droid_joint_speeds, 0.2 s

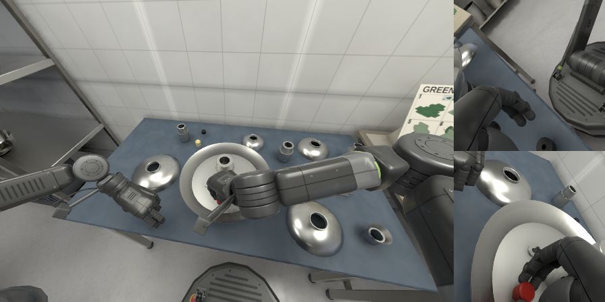R joints 95 16 -94 128 49 -75 72, 343 80 115, 0 0 -100, 70 71 0, 17, tips 15 32 124, 24 64 125, 6 63 125, -10 43 56, -22 42 51. L joints 58 91 -69 124 117 -64 -85, 274 308 49, 0 0 -100, 26 97 0, 59, tips 15 -10 124, 23 -84 125, 6 -84 125, -10 -41 66, -21 -39 59. Torso joints 190. Base. Head 10 39. Camera 152 17 552, 66 13 -74, 17 -98 -2

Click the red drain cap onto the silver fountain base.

[-0.01, 0.00, -0.08, -0.01, -0.07, 0.05, 0.03, 0.98, 0.000, 0.000, 0.000, 0.000, 0.000, 0.000, 0.000, 0.000, 0.000, 0.000, 0.000, 0.000, 0.000, 0.000, 0.000, -0.01, -0.01, -0.01, -0.01, -0.01, 0.01, 0.00, 0.38, 0.000, 0.000, 0.000, 0.000, 0.000, 0.000, 0.000, 0.000, 0.000, 0.000, 0.000, 0.000, 0.000, 0.000, 0.000, 0.003, 0.000, 0.000, 0.00, 0.00, 0.00]
